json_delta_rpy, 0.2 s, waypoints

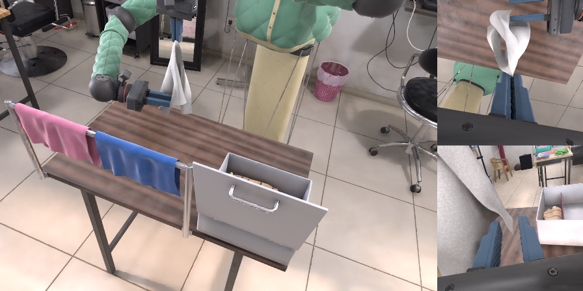R 712 -13 1020, -56 82 -11, 83 56 0, 23. L 636 -43 1203, 0 0 -100, 28 -96 0, 2. Camera 1330 587 1653, -62 -38 -69, -60 80 10

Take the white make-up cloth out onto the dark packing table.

{"right": {"position": {"x": -10.1, "y": 13.0, "z": -0.3}, "rotation": {"roll": 0.0, "pitch": 0.0, "yaw": -0.1}}, "left": {"position": {"x": 0.1, "y": -0.1, "z": 0.1}, "rotation": {"roll": 0.0, "pitch": 0.0, "yaw": 0.1}, "grip": 0.03}}
